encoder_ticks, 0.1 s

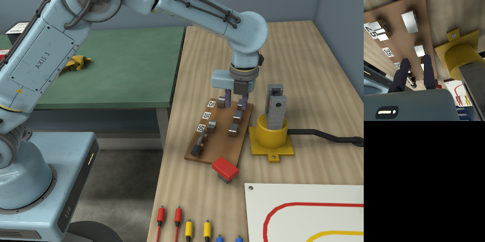R joints -17 42 2 81 -20 67 106, 624 188 889, 0 0 -100, 97 -25 0, 30. Torso joints 437. Base. Camera 561 -437 1365, -12 76 -64, 99 9 -9
1851,2527,2069,2965,1821,2815,3250,30,437,0,0,2048

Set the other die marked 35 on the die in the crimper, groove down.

1852,2533,2068,2970,1826,2800,3253,30,437,0,0,2048
